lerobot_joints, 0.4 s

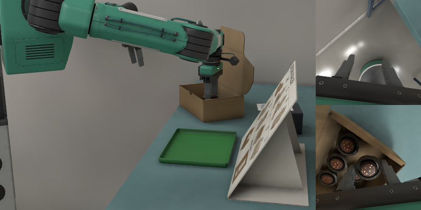R joints 75 14 -90 74 -103 82 -75, 651 -18 958, 0 1 -100, -71 -71 0, 55. L joints 45 69 -53 123 65 -86 57, 492 362 1026, 19 3 -98, 15 -99 0, 60. Torso joints 764. Base. Camera -114 -1681 1475, 31 91 -29, 95 -33 -2
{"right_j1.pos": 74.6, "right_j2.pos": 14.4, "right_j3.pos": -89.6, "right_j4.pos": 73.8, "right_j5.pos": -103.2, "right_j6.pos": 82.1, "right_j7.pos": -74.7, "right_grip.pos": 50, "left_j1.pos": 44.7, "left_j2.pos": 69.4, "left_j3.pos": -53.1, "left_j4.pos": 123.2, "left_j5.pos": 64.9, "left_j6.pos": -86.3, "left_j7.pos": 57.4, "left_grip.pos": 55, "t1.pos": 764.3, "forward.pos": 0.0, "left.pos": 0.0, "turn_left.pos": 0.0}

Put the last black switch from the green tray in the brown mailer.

{"right_j1.pos": 71.6, "right_j2.pos": 13.2, "right_j3.pos": -91.5, "right_j4.pos": 70.8, "right_j5.pos": -105.8, "right_j6.pos": 78.4, "right_j7.pos": -75.5, "right_grip.pos": 40, "left_j1.pos": 44.7, "left_j2.pos": 69.4, "left_j3.pos": -53.1, "left_j4.pos": 123.2, "left_j5.pos": 64.9, "left_j6.pos": -86.3, "left_j7.pos": 57.4, "left_grip.pos": 55, "t1.pos": 764.4, "forward.pos": -0.2, "left.pos": -0.1, "turn_left.pos": 0.0}
